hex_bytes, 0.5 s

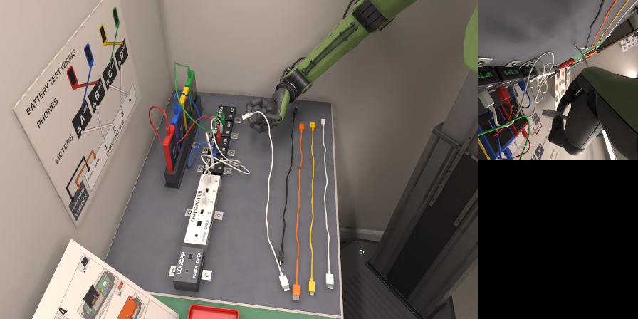R 20 704 830, -90 -25 -35, 23 40 -89, 2, tips 17 34 106, 18 58 109, 6 45 63, -10 43 56. Base. Camera 824, 0 73 69, 100 0 0

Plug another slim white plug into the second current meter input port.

90E9B992B89ACFAC56FFF7F68157F57F87F27F4800800800800800800800800800
